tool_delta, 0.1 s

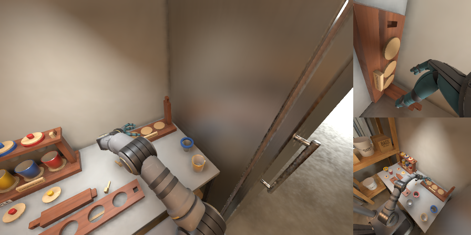R -245 574 596, 76 44 48, -54 2 84, 75, tips 13 -5 104, 20 82 106, 5 84 105. Base. Camera 711, 0 62 78, 100 0 0

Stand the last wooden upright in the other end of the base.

R543473448501509500499t500499500i500503499m500501500 B500500500
